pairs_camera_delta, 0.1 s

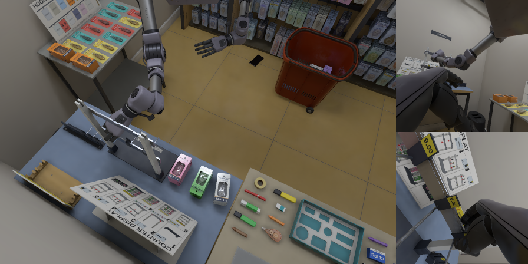R -357 12 1003, -57 32 76, -41 70 -59, 22, tips 14 28 124, 22 65 125, 5 65 125, -12 41 60, -27 39 54. L 18 -479 1322, -87 10 47, 39 -44 81, 96, tips 15 12 123, 26 -105 124, 5 -106 125, -16 -106 122, -40 -102 103. Base. Camera 1072, -1 -48 -88

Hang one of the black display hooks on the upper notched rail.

R: position x=+1 y=-5 z=-5 rotation rx=-1.0 ry=-0.5 rz=+0.3 grip=+1 thumb thumb_x=+1 thumb_y=-1 thumb_z=+0 index index_x=+0 index_y=+0 index_z=+0 middle middle_x=+0 middle_y=+0 middle_z=+0 ring ring_x=+0 ring_y=-1 ring_z=+5 little little_x=+1 little_y=-1 little_z=+4 | L: position x=+0 y=+0 z=+0 | base forward=+0 left=+0 turn_left=+0.0
